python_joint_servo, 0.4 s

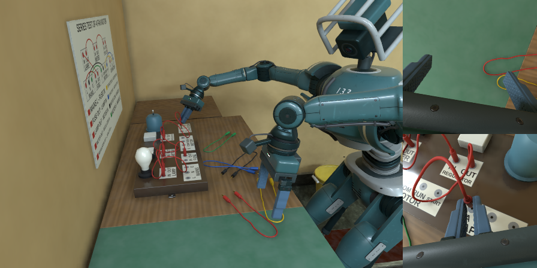R joints 95 65 -105 64 130 -49 -52, 613 -449 90, 57 40 -72, 58 -81 1, 11. L joints -25 121 27 108 -69 71 -149, 443 358 174, 19 0 -98, 0 -100 0, 110. Torso joints 321. Base. Camera 641 956 595, -8 -92 -38, -99 10 -5
right.servo_j([1.660, 1.132, -1.841, 1.114, 2.269, -0.855, -0.916])
right.gripper.move(0.011)
left.servo_j([-0.434, 2.118, 0.464, 1.883, -1.200, 1.234, -2.607])
left.gripper.move(0.110)
torso.move(0.321)
base.move(0.000, 0.000, 0.000)

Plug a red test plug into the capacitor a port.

right.servo_j([1.641, 1.138, -1.839, 1.129, 2.268, -0.834, -0.919])
right.gripper.move(0.000)
